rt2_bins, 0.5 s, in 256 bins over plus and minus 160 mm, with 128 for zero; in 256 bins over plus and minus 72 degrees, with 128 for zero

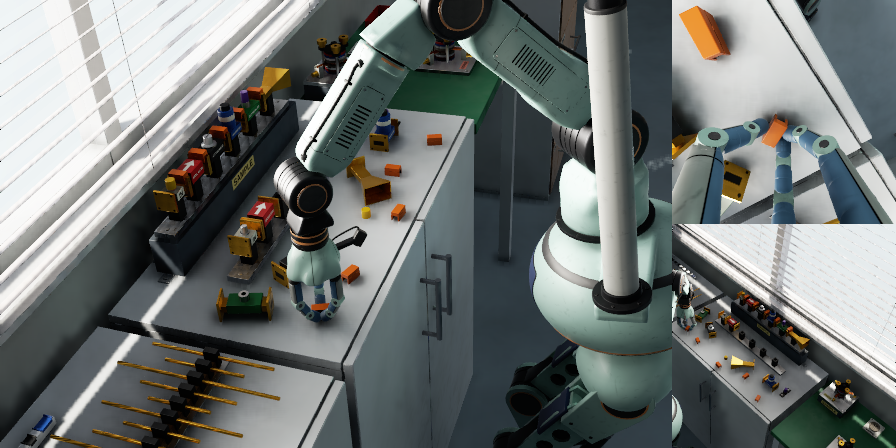R 371 311 19, -1 0 -100, -37 93 0, 12, tips 0 -28 147, 6 3 148, -7 3 148. Base. Camera -125 1326 1002, 33 -74 -58, -93 -35 -9

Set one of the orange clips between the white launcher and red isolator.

0 128 128 128 128 128 128 239 128 134 125 118 123 122 138 122 122 128 128 128
